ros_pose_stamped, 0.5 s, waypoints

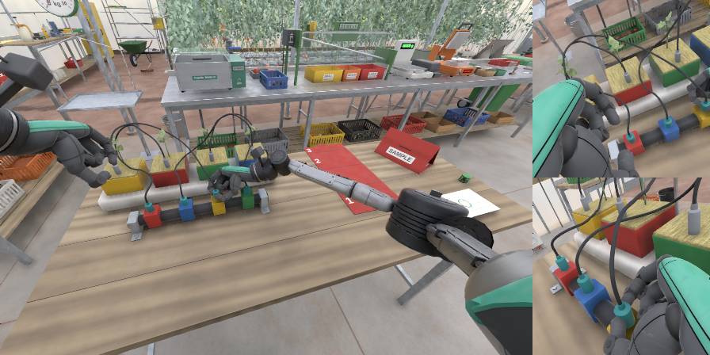R 556 -2 931, -36 71 -61, 86 50 8, 4, tips 19 33 106, 18 59 108, 6 46 63, -10 44 55, -22 42 50. L 482 163 1113, 1 -34 -94, -100 -1 -1, 18, tips 17 -24 107, 17 -69 108, 6 -44 74, -10 -40 66, -21 -39 59. Base. Head -16 35. Camera 120 -25 1351, 74 -23 -64, -28 -96 2
right_pose: {position: {x: 0.5565, y: -0.0018, z: 0.9310}, orientation: {x: -0.429, y: -0.787, z: -0.252, w: 0.365}}
right_gripper: {position: 0.0038}
right_thumb: {thumb_x: 0.0193, thumb_y: 0.0334, thumb_z: 0.1059}
right_index: {index_x: 0.0181, index_y: 0.0589, index_z: 0.1083}
right_middle: {middle_x: 0.0065, middle_y: 0.0456, middle_z: 0.0629}
right_ring: {ring_x: -0.0098, ring_y: 0.0436, ring_z: 0.0555}
right_little: {little_x: -0.0217, little_y: 0.0420, little_z: 0.0504}
left_pose: {position: {x: 0.4818, y: 0.1629, z: 1.1128}, orientation: {x: 0.699, y: -0.693, z: 0.126, w: 0.120}}
left_gripper: {position: 0.0177}
left_thumb: {thumb_x: 0.0167, thumb_y: -0.0239, thumb_z: 0.1066}
left_index: {index_x: 0.0172, index_y: -0.0695, index_z: 0.1081}
left_middle: {middle_x: 0.0057, middle_y: -0.0437, middle_z: 0.0740}
left_ring: {ring_x: -0.0097, ring_y: -0.0403, ring_z: 0.0658}
left_little: {little_x: -0.0210, little_y: -0.0391, little_z: 0.0593}
base: {forward: 0.0000, left: 0.0000, turn_left: 0.000}
head: {pan: -0.283, tilt: 0.612}

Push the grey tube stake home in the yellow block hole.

right_pose: {position: {x: 0.5586, y: -0.0043, z: 0.9344}, orientation: {x: -0.451, y: -0.811, z: -0.210, w: 0.306}}
right_gripper: {position: 0.0081}
right_thumb: {thumb_x: 0.0196, thumb_y: 0.0299, thumb_z: 0.1061}
right_index: {index_x: 0.0179, index_y: 0.0616, index_z: 0.1081}
right_middle: {middle_x: 0.0065, middle_y: 0.0455, middle_z: 0.0630}
right_ring: {ring_x: -0.0100, ring_y: 0.0438, ring_z: 0.0552}
right_little: {little_x: -0.0213, little_y: 0.0419, little_z: 0.0506}
left_pose: {position: {x: 0.4827, y: 0.1629, z: 1.1123}, orientation: {x: 0.699, y: -0.693, z: 0.126, w: 0.120}}
left_thumb: {thumb_x: 0.0166, thumb_y: -0.0237, thumb_z: 0.1066}
left_index: {index_x: 0.0164, index_y: -0.0693, index_z: 0.1080}
left_middle: {middle_x: 0.0057, middle_y: -0.0437, middle_z: 0.0742}
left_ring: {ring_x: -0.0098, ring_y: -0.0396, ring_z: 0.0651}
left_little: {little_x: -0.0207, little_y: -0.0391, little_z: 0.0593}
base: {forward: 0.0001, left: 0.0000, turn_left: 0.000}
